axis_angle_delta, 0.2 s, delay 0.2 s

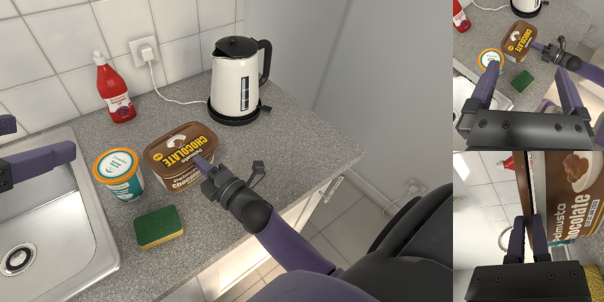R 393 -177 100, 99 16 0, 0 0 -100, 9. L 311 22 373, 46 -74 -50, -86 -52 -2, 68. Camera 87 -43 535, 53 -36 -77, -56 -83 0

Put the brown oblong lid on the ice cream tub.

right position: 0.0 0.0 -0.6; rotation: -0.86 0.20 -0.47 0.1; gripper: 0.6
left position: 0.0 0.0 0.0; rotation: -0.09 -0.99 -0.09 0.1
